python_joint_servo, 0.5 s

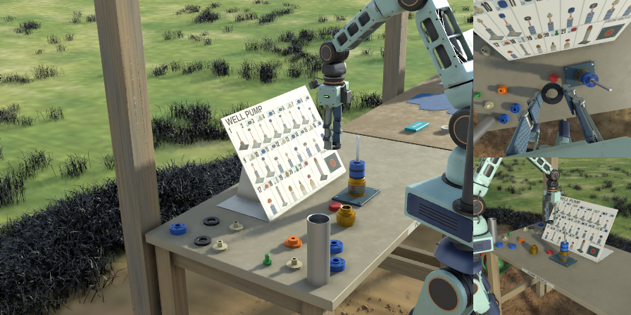R joints -11 25 -5 102 3 52 -21, 510 60 1041, 1 0 -100, 44 -90 0, 50. Torso joints 423. Base. Camera -872 1195 1656, 81 -46 -35, -51 -86 -4
arm.servo_j([-0.191, 0.442, -0.085, 1.789, 0.051, 0.907, -0.371])
arm.gripper.move(0.050)
torso.move(0.423)
base.move(0.000, 0.000, 0.000)

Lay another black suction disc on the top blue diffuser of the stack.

arm.servo_j([-0.002, 0.478, -0.115, 1.677, 0.063, 0.985, -0.588])
arm.gripper.move(0.041)
